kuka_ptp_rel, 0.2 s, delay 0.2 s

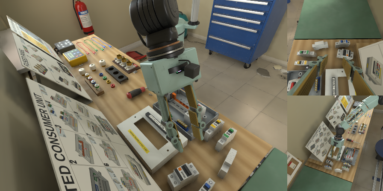R joints -19 50 73 25 38 128, 1011 431 129, 25 36 -90, 81 -59 -1, 59. Torso joints 41. Base. Camera 1275 465 534, -63 -39 -67, -44 89 -10

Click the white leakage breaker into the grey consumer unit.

PTP_REL {A1 0.22, A2 2.45, A3 -3.64, A4 -0.71, A5 1.18, A6 1.47}
GRIP(62.2)
